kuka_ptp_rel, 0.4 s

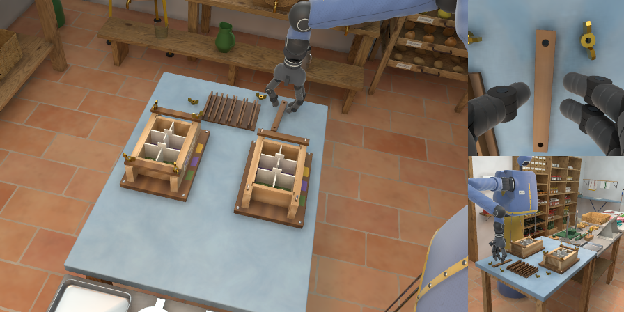R joints 97 65 -117 92 -69 2 -72, 715 -605 29, -1 1 -100, -99 -14 0, 32, tips 0 -28 177, 15 26 178, -15 26 178. Torso joints 779. Base. Camera 413 602 1108, 24 -62 -75, -89 -45 9

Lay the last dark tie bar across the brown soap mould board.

PTP_REL {A1 -1.22, A2 -0.58, A3 -0.02, A4 -0.93, A5 1.09, A6 0.00, A7 -0.66}
GRIP(31.7)
